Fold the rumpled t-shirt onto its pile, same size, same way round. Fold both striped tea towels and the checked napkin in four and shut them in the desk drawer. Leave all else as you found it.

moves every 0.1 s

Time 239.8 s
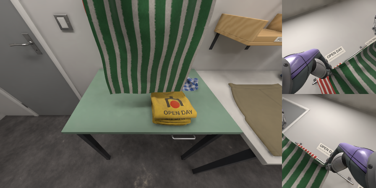C545 R538455322476562575481421558000t514542624i522550625m503549626r488547622e595508277 L466455322524562575481579441000t513455623i522451625m505450626r487453622e398499267 E500545

B510539500
B510538499
B509537499
B509535500
B508533500
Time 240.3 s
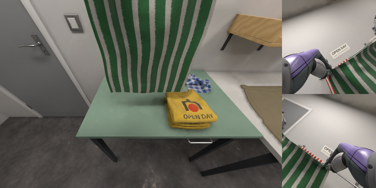C545 R538455322476562575481421558000t514542624i522550625m503549626r488547622e593508277 L466455322524562575481579441000t513455623i522451625m505450626r487453622e396499267 E500545

B508530500
B507529500
B507526500
B506524500
B505520500
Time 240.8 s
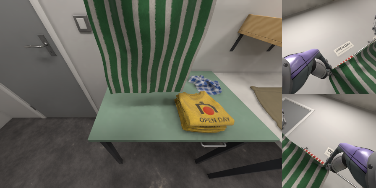C545 R538454322476562575481421558000t514542624i522550625m503549626r488547622e595508277 L466455322524562575481579441000t513455623i522451625m505450626r487453622e398499267 E500545

B504517500
B504514500
B503511500
B502508500
hold
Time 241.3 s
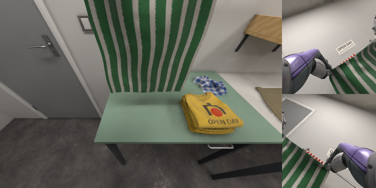C545 R538455322476562575481421559000t514542624i522550625m503549626r488547622e595508277 L466455322524562575481579441000t513455623i522451625m505450626r487453622e398499267 E500545

hold
hold
hold
hold
hold
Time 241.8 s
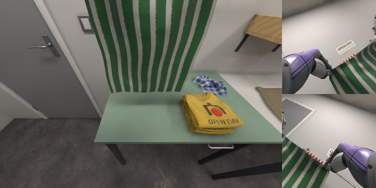C545 R538455322476562575481421558000t514542624i522550625m503549626r488547622e594508277 L466455322524562575481579441000t513455623i522451625m505450626r487453622e397499267 E500545

hold
hold
hold
hold
hold
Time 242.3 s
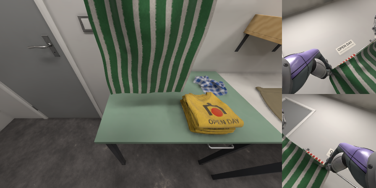C545 R538455322476562575481421558000t514542624i522550625m503549626r488547622e595508277 L466455322524562575481579441000t513455623i522451625m505450626r487453622e397499267 E500545

hold
hold
hold
hold
hold
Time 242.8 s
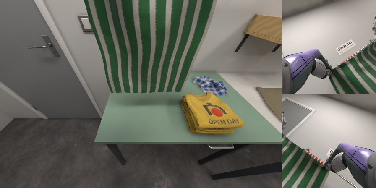C545 R538455322476562575481421558000t514542624i522550625m503549626r488547622e594508277 L466455322524562575481579441000t513455623i522451625m505450626r487453622e397499267 E500545

hold
hold
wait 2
R499501507 L499501507
R499503515499500500500 L499503515499500500500
R498506525 L498506524
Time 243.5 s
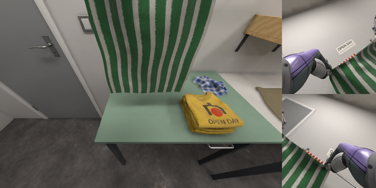C545 R538455325476562575481422559000t514542624i522550625m503549626r488547622e594508278 L466455325524562575481578441000t513455623i522451625m505450626r487453622e398500268 E500545

R497507531498500499500 L497508530498500501500
R497509533 L497509533
R497511532499500500500 L498510532499500500500
R498513532499500500500 L498512531499500500500
R498513531498500500500 L498514531498500500500e503507506
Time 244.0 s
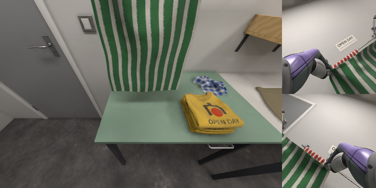C545 R537460340476564573480423561000t514543624i522550625m503549626r488547622e590513282 L465459339524564573480577439000t513454623i522451625m505450626r487453622e401504273 E500545

R498515531498500499500 L498516531
R498516530 L498515530499499501500
R498517530499500500500 L499516529498499501500
R499517530498500500500 L499518529
R499518529497500499500 L499518529498500500500
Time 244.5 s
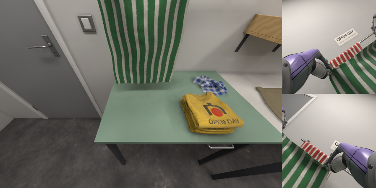C545 R536469357477567570479426564000t514543624i522550625m503549626r488547622e586517285 L464469357522567570480574436000t513454623i522451625m505450626r487453622e404508277 E500545

R499519527498500499500 L499519528498500501500
R500521526498500499500 L500521526498500501500
R500524523498500499500e499509502 L501524523498500501500
R500527512497499499500 L500527512497501501500
R501530500496499499500 L499530500495502501500e491509496
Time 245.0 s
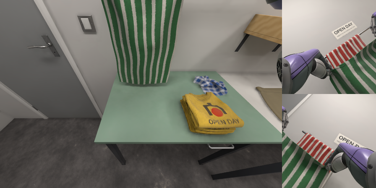C545 R536481369478571567477430567000t514543624i522550625m503549626r488547622e585522287 L464481369522571567478570433000t513454623i522451625m505450626r487453622e406513281 E500545

R500529489495498498500 L499530489495502501500
R500527483495498498500 L500526483495502502500
R501526480494498498500 L500527480494502502500
R501527480494498498500 L500527480494502502500
R500527479494498498500 L500527479494502502500
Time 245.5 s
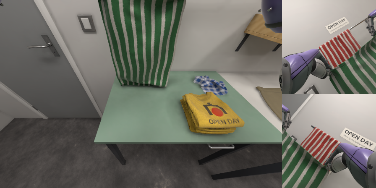C545 R536496361478577559473437573000t514543624i522550626m503549626r488547622e591530283 L464496361522578559473563427000t513454623i522451625m505450626r487453622e399518276 E500545

R500526479494498497500 L500525478494502502500
R500525478494497497500 L500525478494502502500
R500524478494497498500 L500524478494502502500
R500524477494498498500e514506487 L500524477494502503500
R501523476494498498500 L500524476494503503500
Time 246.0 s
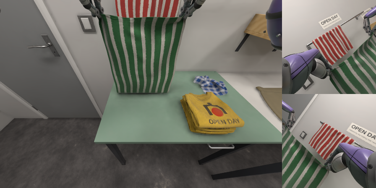C545 R536508350479583551468445577000t514543624i522550626m503549626r488547622e598536277 L464508350520583551469555423000t513454623i522451625m505450626r487453622e392522270 E500545

R500523476494498497500 L500523476494503502500
R500524477493498497500 L500524477494502502500
R500523477494498498500 L500523477494502502500
R501524476494498498500 L500523476494502502500
R500523476493497497500 L500522476493502503500
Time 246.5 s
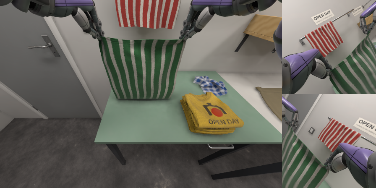C545 R536522337481589542463454581000t514543624i522550626m503549626r488547622e605540271 L464522337519589542464546419000t513454623i522451625m505450626r487453622e387526264 E500545

R499523477492497496500 L500523477492503504500
R500524477492497496500 L500524477492503504500e493501490
R500524477492497496500 L500523477492503504500e494498490
R500522477492497495500 L501522477492503504500e496500493
R500522476491496495500 L500523476491504505500
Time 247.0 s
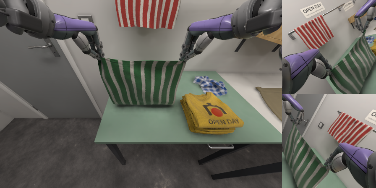C545 R536535323486595528456469584000t514543624i522550626m503549626r488547622e609542266 L464535322514595528456531415000t513453622i522451625m505450627r487453622e384527259 E500545

R500523477491496495500 L500524477491504505500
R500523476491497496500 L500523476491503504500
R500523476492497496500 L500523476491503504500
R500522477492497495500 L500521477492503504500
R500518482493497496500 L500518481494503504500t506471484
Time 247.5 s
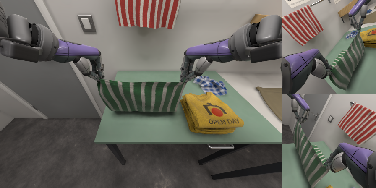C545 R536547310493599513449486585000t514543624i522550626m503549626r488547622e611543261 L464547309507599512450514415000t513453622i522450625m505449627r487453622e382528256 E500545

R500514486494498497500 L500513486495502503500m501514492
R501507493 L500506493
L500502498
Lm503512493
hold
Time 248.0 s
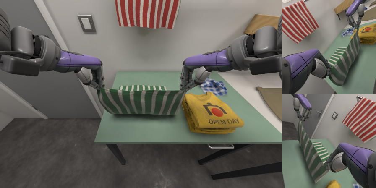C545 R536551305495600507447491585000t514543624i522551626m503549626r488547622e612544260 L464551305505600508448509415000t513452622i522450626m502452626r487453622e382529256 E500545

hold
Lt506472484
hold
hold
hold
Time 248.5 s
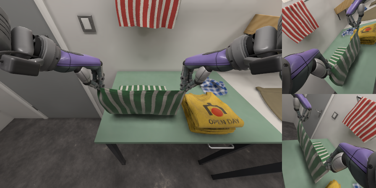C545 R536551305495600507447492585000t514543624i522551626m503549626r488547622e612544260 L464551305505600507448509415000t513452622i522450626m504450627r487453622e382529256 E500545

hold
hold
hold
hold
R500500507 L499500508500500500500
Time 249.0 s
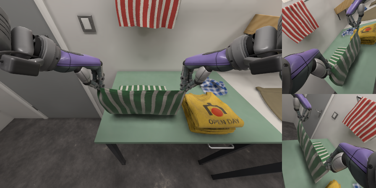C545 R536551305495600507447492585000t514543624i522551626m503549626r488547622e612544260 L464551305505600507448509415000t513452622i522450626m504450627r487453622e382529256 E500545

R500502514 L499501515
R500504523500501500500 L500504523500499500500
R500506529500502500500 L499506529500497500500
R500507531501503500500 L499508532e509501513
R501508531501503500500 L499509532501498500500
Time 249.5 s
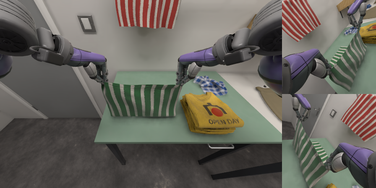C545 R536554317495600507450492586000t514543624i522551626m503549626r488547622e608546265 L464554316504600506450508414000t513452622i522450626m504450627r487453622e385530261 E500545

R501510531 L500509532501497500500
R500511531500502500500 L500511531
R500512531500503500500 L499512531501497500500
R500512530 L499512530501497500500
R501514529501502499500 L500514530500498500500
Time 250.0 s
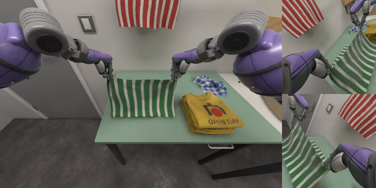C545 R535560332496600507453492588000t514543624i522551626m503549626r488547622e603550270 L464560332504600507454508412000t513452622i522450626m504450627r487453622e390534268 E500545

R501516529500502499500 L500516530500498500500
R500517528500502500500 L499517529500498500500
R500518528500502500500 L499518528500498501500
R500519527500502499500e491505507 L500519527500498501500
R500520526500502499500e490504508 L499520526e511505510
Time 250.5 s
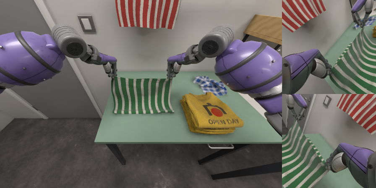C545 R536568345496600506455493589000t514543624i522551626m503549626r488547622e597553274 L464568345503600506456506411000t513452622i522450626m504450627r487453622e396538274 E500545

R501521526500502499500e490505507 L499521526500498500500
R500521524500502500500 L499520525500498500500
R501522524500502500500 L500522524500498501500
R500523524500502499500 L500523524500498501500
R500524523500502499500 L499524523500498500500
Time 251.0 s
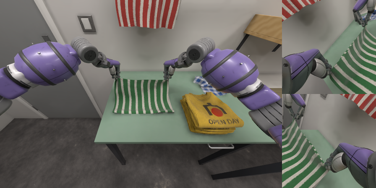C545 R536579357497600505458495591000t514543624i522551626m503549626r488547622e591556278 L464579357502600504458505409000t513452622i522450626m504450627r487453622e403541279 E500545

R500524522500502499500 L499525522500497500500
R500525521499502499500 L499525521499497501500
R501525520499502499500 L500525521499497501500
R501525519499503499500 L500526520499498501500
R500526519499503499500 L499526518499498501500
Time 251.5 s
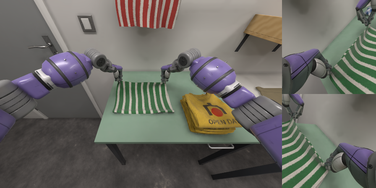C545 R536593369499600502462498592000t514543624i522551626m503549626r488547622e583559282 L464593369501600502462502407000t513452622i522450626m504450627r487453622e412547284 E500545

R500527518499502499500 L499527517499497501500
R500527516499502499500 L500526516499497501500
R500522512 L500521513
R500516508500501500500 L500516509500499500500e511502504
R501508504500501500500 L500508504500499500500e506500502
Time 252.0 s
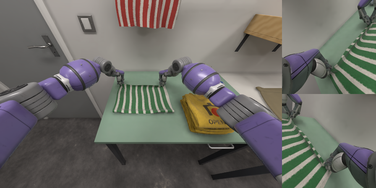C545 R535605376500600500465500594000t514543624i522551626m503549626r488547622e574561285 L464606377500600500465500406000t513452622i522450626m504450627r487453622e421551288 E500545

Le502499501
hold
L499501500
R501500501
R503502502 L501502500
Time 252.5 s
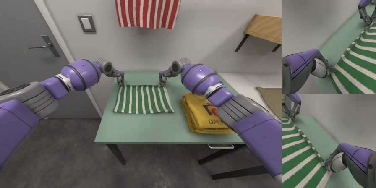C545 R536606376500600500465500594000t514544624i522550626m503548626r488547622e574561286 L464606377500600500466500406000t513452622i522450626m504450627r487453622e421551288 E500545

R505503504 L502502499
L502502499
hold
R501500500
hold
Rt505533482 Lt506473485
R501501502t504522489i498488494m502496496r499505500 L500501502t504484491i497514493m500504496r500495501
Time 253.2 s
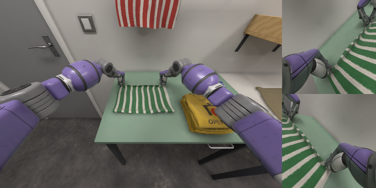C545 R537607377500600500465500594000t514544624i522550626m503548626r488547622e573561286 L465607377500600500466500406000t513452622i522450626m504450627r487453622e422551288 E500545

R500501504t502499498i499505499m500511500r500510500 L500501504t502505500i499497499m499492499r500489500
R499500505t501483500i500516500m500516500r499519500 L500500505t502521502i501485500m500486499r499481500
R499500505t500479501i499517500m500514500r500515500 L500499505t503526503i501483500m500483499r500487500
R498499504t500480501i498514499m501513499r500508499 L502499504t504526503i500483499m501485499r501491500
R498500504t500492501i498506500m501507500r501505500 L503500504t501510501i499493500m500493500r501494500
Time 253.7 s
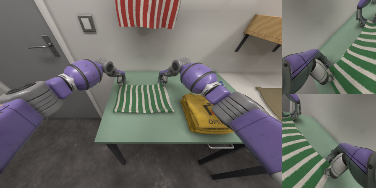C545 R537607379500600500465500594021t515529624i522566626m504564625r487565622e571560287 L465607379500600500466500406021t515471624i522435626m504435625r487436622e425551289 E500545

R498500505t500499500i499501500m500503500 L502500505t500501500i499499500m500499500
R499500505i500499500r500503500 L501500505
R499500504 L502500504
R499500504i500499500 L501500504t500499500
hold
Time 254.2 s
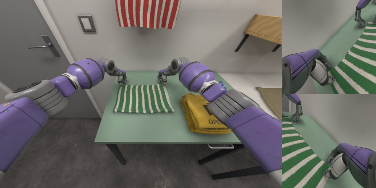C545 R536607382500600500465500594028t515525624i521569625m504568625r487569621e568558289 L466607381500600500466500406029t515475624i521431625m504431625r488431622e428551291 E500545

hold
hold
R500496502 L500496502
R500492504 L500492504
R500486504501500500500 L501486504500501500500
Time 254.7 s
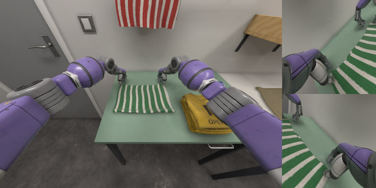C545 R536605383500600500465500594028t515525624i521568625m504568625r487569621e567557290 L466606382500600500466500406029t515475624i521431625m504431625r488431622e429550291 E500545

R500482502502500500500 L500482503500502500500
R501478500503500501500 L500479501500503500500
R500478499503500502500 L499478499500503500500
R500479497503500501500 L500479498500503500500
R500481496503500501500e514496497 L500480497500504500500
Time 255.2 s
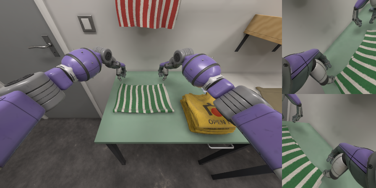C545 R536594383498600505465494594028t515525624i521568625m504568625r487569621e571555289 L466594382500600500461500408029t515475624i521431625m504431625r488431622e428545292 E500545

R501484497503500501500 L500483497
R501488497502500501500 L500488498500502500500
R500494498 L500494499
hold
hold
hold
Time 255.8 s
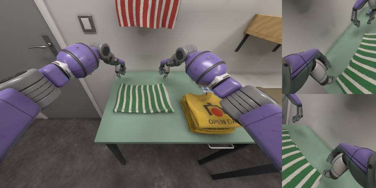C545 R536590382497600508466492594028t515525624i521568625m504568625r487569621e575554288 L466589382500600500458500409029t515475624i521431625m504431625r488431622e426543292 E500545

R500493496503499501500t500494500i500506500m500506500r500506500 L496496496
R501485491506498502500t500492500i500508500m500508500r500508500 L490491491501500499500
R503476484509498504500 L483484486503500499500e469495488
R503469480511497505500 L478480483503500498500e464493484
R503467478512496505500 L477478482503500498500
